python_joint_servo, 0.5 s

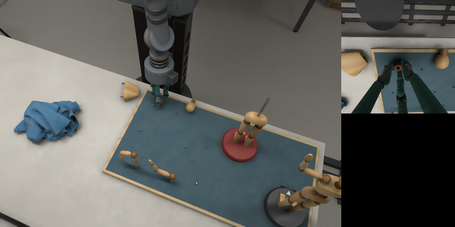R joints 76 -136 72 103 -87 6 100, 310 152 35, 13 3 -99, -68 73 -7, 28. Torso joints 861. Base. Camera 800 379 891, -46 -17 -87, -36 93 1
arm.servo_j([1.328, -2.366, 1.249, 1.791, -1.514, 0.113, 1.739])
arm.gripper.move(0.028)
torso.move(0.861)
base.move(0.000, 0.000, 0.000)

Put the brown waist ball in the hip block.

arm.servo_j([1.291, -2.355, 1.172, 1.862, -1.503, 0.133, 1.714])
arm.gripper.move(0.000)
